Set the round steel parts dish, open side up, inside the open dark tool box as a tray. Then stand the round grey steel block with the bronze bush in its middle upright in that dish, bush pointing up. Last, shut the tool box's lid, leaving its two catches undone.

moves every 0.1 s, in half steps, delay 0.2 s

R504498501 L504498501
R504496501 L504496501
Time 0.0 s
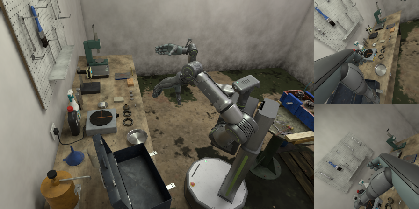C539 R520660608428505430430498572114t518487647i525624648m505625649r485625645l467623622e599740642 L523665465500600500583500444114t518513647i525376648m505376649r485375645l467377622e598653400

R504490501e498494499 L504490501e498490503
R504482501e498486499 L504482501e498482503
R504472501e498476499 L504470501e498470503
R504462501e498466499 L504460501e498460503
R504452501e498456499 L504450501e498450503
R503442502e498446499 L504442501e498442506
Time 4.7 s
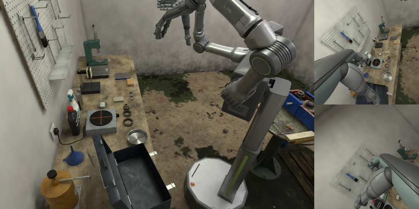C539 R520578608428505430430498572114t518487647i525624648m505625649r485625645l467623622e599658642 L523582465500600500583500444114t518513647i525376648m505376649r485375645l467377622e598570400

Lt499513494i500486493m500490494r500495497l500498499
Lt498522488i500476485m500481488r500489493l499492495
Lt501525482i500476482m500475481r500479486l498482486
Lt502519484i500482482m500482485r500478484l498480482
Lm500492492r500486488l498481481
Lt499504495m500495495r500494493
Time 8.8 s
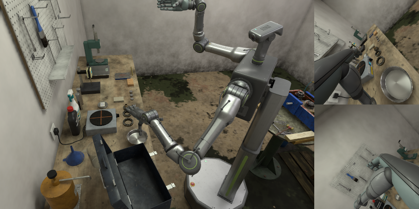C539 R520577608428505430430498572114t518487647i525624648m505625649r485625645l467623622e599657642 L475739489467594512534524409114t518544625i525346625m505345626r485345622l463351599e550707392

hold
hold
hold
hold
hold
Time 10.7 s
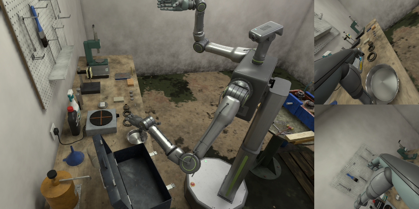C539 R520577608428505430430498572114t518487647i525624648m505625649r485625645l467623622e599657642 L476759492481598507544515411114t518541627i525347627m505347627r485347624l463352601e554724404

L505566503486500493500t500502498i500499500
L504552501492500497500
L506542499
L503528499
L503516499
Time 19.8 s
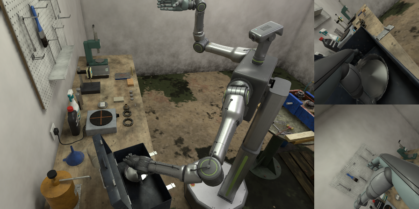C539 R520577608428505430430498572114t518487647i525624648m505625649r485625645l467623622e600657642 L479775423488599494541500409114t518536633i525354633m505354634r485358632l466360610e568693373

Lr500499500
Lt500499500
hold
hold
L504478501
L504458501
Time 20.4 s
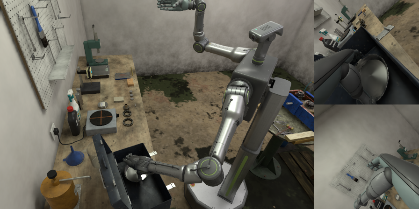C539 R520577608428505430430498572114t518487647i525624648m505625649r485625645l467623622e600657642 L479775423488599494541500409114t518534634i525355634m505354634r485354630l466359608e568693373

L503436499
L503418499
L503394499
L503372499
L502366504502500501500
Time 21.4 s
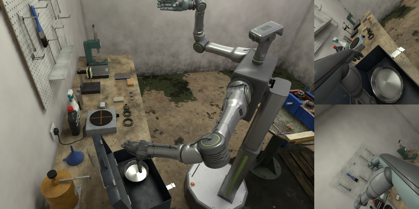C539 R520577608428505430430498572114t518487647i525624648m505625649r485625645l467623622e600657642 L478743425483598496540503408114t518534634i525355634m504354634r485354630l466359608e561652369

L455466614520512545500
L458478619521510543500
L462482624524508540500
L465484631525506538500
L466486636525504534500
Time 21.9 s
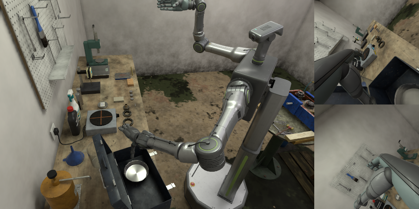C539 R520577608428505430430498572114t518487647i525624648m505625649r485625645l467623622e599657642 L466734448454588510527525407114t518534634i525355634m505354634r485354630l466359608e560664370

L468486640525502531500
L470490641524498526500
L470492641524494521500
L472494642525490517500
L470496644524488511500
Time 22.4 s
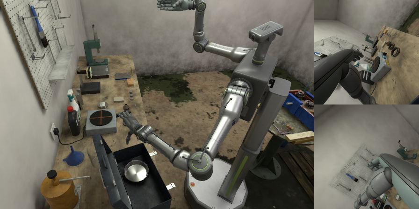C539 R520577608428505430430498572114t518487647i525624648m505625649r485625645l467623622e600657642 L459731472439576522520542412114t518534634i525355634m505354634r485354630l466359608e558691378

L471500647524484507500
L470504649523480501500
L469510653523476494500
L468514655522474488500
L472522657522470481500
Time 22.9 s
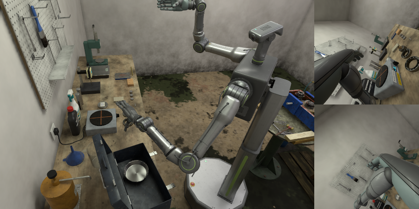C539 R520577608428505430430498572114t518487647i525624648m505625649r485625645l467623622e599657642 L451731500433569528525557422114t518534634i525355634m504354634r485354630l466359608e553721403

L473526658522468478500
L479532660521464473500
L486536660520462467500
L494540660517460463500
L502544658515460460500
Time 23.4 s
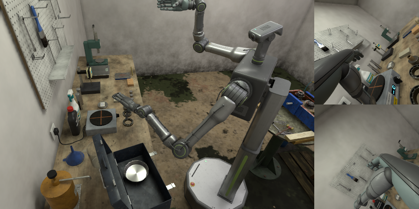C539 R520577608428505430430498572114t518487647i525624648m505625649r485625645l467623622e599657642 L445737530437573525548562438114t518534634i525355634m504354634r485354630l466359608e550740441

L511546659511458459500
L522548657509456458500
L531546651505454460500
L539542639501454462500
L539534613498460470500
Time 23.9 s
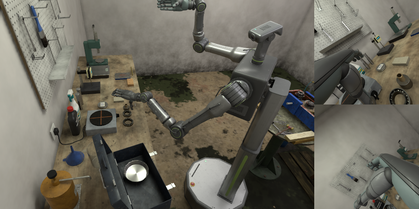C539 R520577608428505430430498572114t518487647i525624648m505625649r485625645l467623622e599657642 L445746560453586518578550462114t518534634i525355634m505354634r485354630l466359608e550741481

L534524586496468478500
L524516550
L513506523497490493500
hold
hold
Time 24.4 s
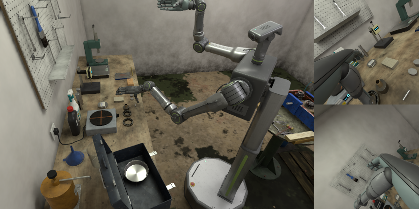C539 R520577609428504430430498572114t518487647i525624648m505625649r485625645l467623622e599657642 L452752580466594508592535481114t518534634i525355634m505354634r485354630l466359608e552733509

hold
hold
L503498499
hold
L502498497
L502500497
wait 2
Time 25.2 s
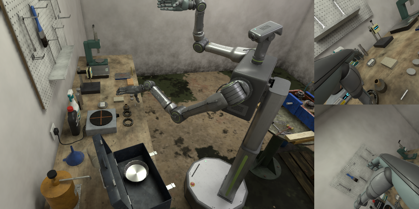C539 R520577609428505430430498572114t518487647i525624648m505625649r485625645l467623622e599657642 L452753580466594507592534482114t518534634i525355634m505354634r485354630l466359608e552733509

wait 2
Li500501501
Lt500496504i501505506m501503503r500511504l500501500
Lt503489508i502512510m502510508r500552506l501523515
Lt497482511i503517512m502513511r502588479l505567513
Lt500483509m502514510r503582452l508589481
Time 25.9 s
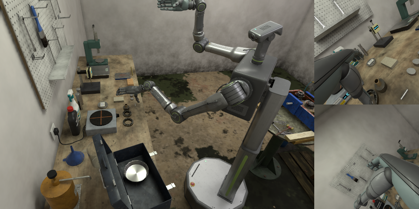C539 R520577608428505430430498572114t518487647i525624648m505625649r485625645l467623622e599657642 L452753580466594507592534482114t518532636i525357637m505356636r485360633l466361610e552733509

Lt502489505i501511505m501513507r507544445l509567448
Lt501495502m501509504r503511468l508529452
Lr500502492l502502478
Lr500501496l501500494
Lt499499500i500501500m500501500l501499496
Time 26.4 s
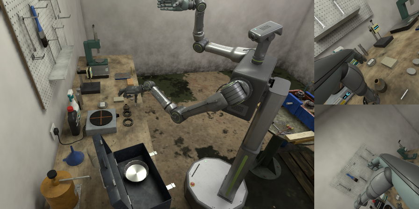C539 R520577608428505430430498572114t518487647i525624648m505625649r485625645l467623622e599657642 L452753580466594507592534482114t519514647i528375648m507374648r488452582l474454578e552733509

L498504499499500497500t500496501i500507501m500504500
L494514501498500492500t500493501i500510501m500508500l500500498
L487530501495500482500t500491501i500511500m500510500
L479546503493500474500t500489500i500510500m500511500
L474560502492500468500t500489500i500510500m500511500
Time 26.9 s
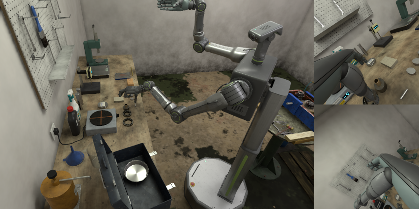C539 R520577608428505430430498572114t518487647i525624648m505625649r485625645l467623622e599657642 L452754580469595507593532481107t518508648i528385649m508381649r488453578l475453571e551731510

L472570503492500466500t500489500i500505500m500505500
L477572502494500469500t500495500i500504500m500505500
L484568499496500478500t500499500i501500500m500501500
L492562497497500486500t500494500i500504500m500505500r500499499l500500499
L498552496t500499500i500501500m500502500r500499500l501500500
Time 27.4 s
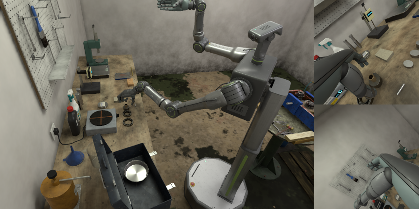C539 R520578608428505430430498572114t518487647i525624648m505625649r485625645l467623622e599657642 L447766581487599502597513480082t518494648i528395649m508392649r488453578l474454571e542722512

L501544498t500497500i500502500
L504538498t500501500i500499500m500501500r500500501l500500501
L504530498
hold
hold
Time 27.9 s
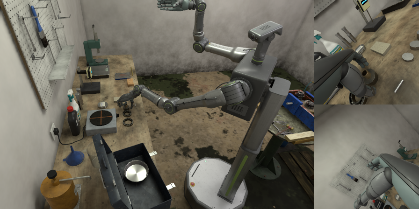C539 R520577608428505430430498572114t518487647i525624648m505625649r485625645l467623622e599657642 L446777581493600501598507480077t518491648i528397649m507396649r489452578l475454571e539717515

hold
hold
hold
L505496496t500496500i500504500m500504500
L505492496t500493500i500507500m500507500
Lt500489500i500510500m500510500
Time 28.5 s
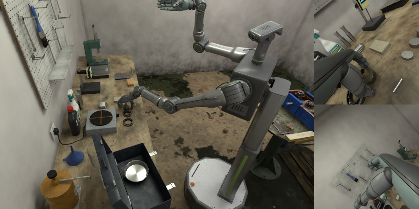C539 R520577608428505430430498572114t518487647i525624648m505625649r485625645l467623622e599657642 L446779581493600501598507480078t518492648i528397649m507397649r489452579l474454571e539717515

Lt500489500i500511500m500511500
Lt500490500i500511500m500511500
Lt500490500i500511500m500511500
Lt500501500i500511500m500511500
Lt500498499i500502499m500500499l501500499
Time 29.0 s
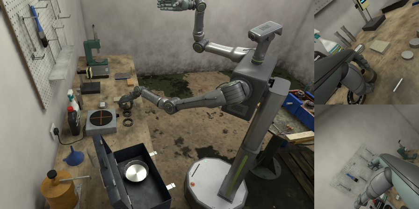C539 R520577608428505430430498572114t518487647i525624648m505625649r485625645l467623622e599657642 L446778580493600501598507480051t518479648i528410649m507410649r489452579l474454571e539717515

L504496498t501487498i499504499m500503498r500500497l501499497
Lt502475495i499506498m500504497r500500496
Lt502475495i499509498m500508498l501500497
Lt502475494i499514497m500512497r500500496l501500497
Lt502476495
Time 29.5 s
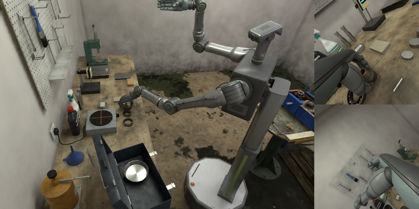C539 R520577608428505430430498572114t518487647i525624648m505625649r485625645l467623622e599657642 L447778580493600501598507480046t518477648i528414649m507414649r489452576l475453569e539718515

Lr500500497l500500497
Lr499500497l500500497
hold
Lr500499497l500499497
hold
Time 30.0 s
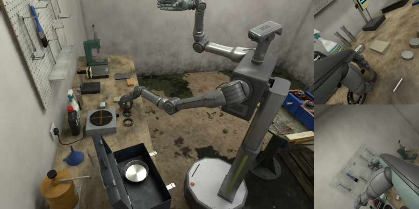C539 R520577608428505430430498572114t518487647i525624648m505625649r485625645l467623622e599657642 L446778580493600501598507480044t518477648i529414649m508415649r488452571l475453564e539718515

hold
Lr499499498l500499499
hold
L505492496
Li498513497r500498499l500499499
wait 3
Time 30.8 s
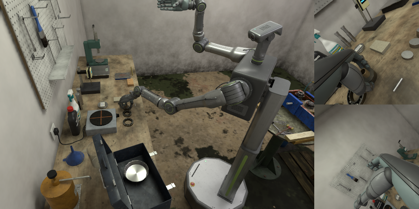C539 R520578608428505430430498572114t518487647i525624648m505625649r485625645l467623622e599657642 L447778580493600501598507480045t518477648i529414649m508415649r488450567l474451561e540718514

L504478493
L506460487
L506434480
L506410473
L507386461
L506368448
